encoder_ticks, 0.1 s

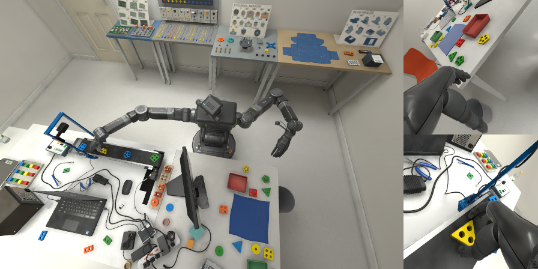R joints -19 98 45 47 70 -68 35, 429 -835 91, 0 0 -100, 35 -94 0, 64, tips 15 7 124, 23 86 125, 6 87 126, -10 41 66, -21 40 59. L joints 105 139 -74 127 123 -68 -39, 247 471 74, 1 0 -100, -91 42 0, 96, tips 15 12 123, 21 -106 124, 4 -106 125, -13 -107 122, -28 -104 102. Torso joints 87. Base. Camera 763 18 1163, -46 -9 -88, -13 99 -3
1835,3166,2562,2588,2841,1271,2446,64,15,7,124,23,86,125,6,87,126,-10,41,66,-21,40,59,3243,3635,1201,3491,3447,1271,1600,96,15,12,123,21,-106,124,4,-106,125,-13,-107,122,-28,-104,102,87,0,0,2048

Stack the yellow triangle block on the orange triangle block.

1836,3164,2562,2590,2840,1271,2447,63,15,9,124,23,85,125,7,85,125,-10,41,66,-22,39,59,3243,3635,1201,3491,3447,1272,1600,96,15,12,123,21,-106,124,4,-106,125,-13,-107,122,-28,-104,102,87,0,0,2048
